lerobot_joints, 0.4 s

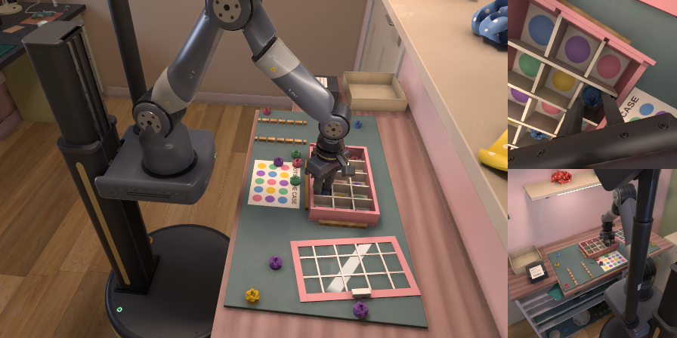R joints 10 41 90 0 50 36, 504 -77 44, -1 0 -100, -71 -70 0, 31. Torso joints 500. Base. Camera 391 -794 734, -8 75 -66, 99 10 0
{"j1.pos": 9.8, "j2.pos": 40.9, "j3.pos": 89.8, "j4.pos": 0.0, "j5.pos": 49.6, "j6.pos": 35.6, "grip.pos": 28, "t1.pos": 500.0, "forward.pos": 0.0, "left.pos": 0.0, "turn_left.pos": 0.0}

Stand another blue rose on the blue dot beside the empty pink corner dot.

{"j1.pos": 9.9, "j2.pos": 40.6, "j3.pos": 89.7, "j4.pos": -0.1, "j5.pos": 50.0, "j6.pos": 35.5, "grip.pos": 26, "t1.pos": 500.0, "forward.pos": -0.1, "left.pos": -0.2, "turn_left.pos": 0.0}
